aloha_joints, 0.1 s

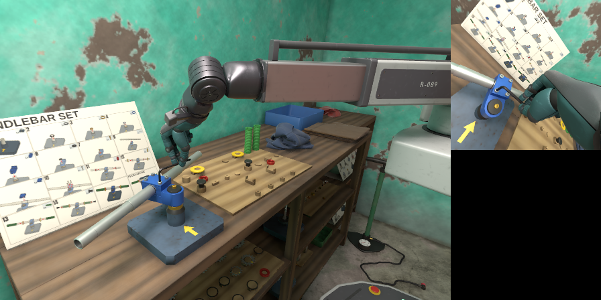R joints -70 91 195 -34 -76 57, 387 654 175, 2 -13 -99, 97 26 -2, 0, tips 14 40 122, 24 55 121, 5 55 123, -8 29 64, -17 31 57. Torso joints 687. Base. Camera -169 892 433, 78 -52 -36, -55 -83 2
[-1.221, 1.588, 0.195, -0.591, -1.327, 0.987, 0.00, 0.014, 0.040, 0.122, 0.024, 0.055, 0.121, 0.005, 0.055, 0.123, -0.008, 0.029, 0.064, -0.017, 0.031, 0.057, 0.687, 0.000, 0.000, 0.000]

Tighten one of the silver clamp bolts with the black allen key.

[-1.233, 1.588, 0.200, -0.600, -1.377, 1.052, 0.00, 0.017, 0.056, 0.115, 0.023, 0.049, 0.119, 0.005, 0.046, 0.119, -0.008, 0.029, 0.064, -0.016, 0.031, 0.058, 0.687, 0.000, 0.000, 0.000]
